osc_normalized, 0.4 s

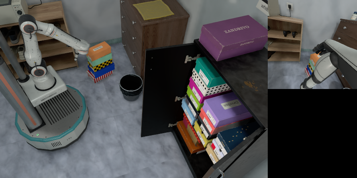R 434 121 634, -19 42 -89, 69 70 18, 136, tips 22 -18 174, 30 151 176, 6 151 177, -18 151 172, -40 149 145. Base. Camera -84 -1327 1870, 40 50 -77, 78 -62 0

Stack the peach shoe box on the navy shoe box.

[0.489, 0.070, -0.234, -0.120, 0.126, -0.417, -1.00, 0.000, 0.000, 0.000, 0.000, 0.000, 0.000, 0.000, 0.000, 0.000, 0.000, 0.000, 0.000, 0.000, 0.000, 0.000, 0.000, 0.000, 0.000]
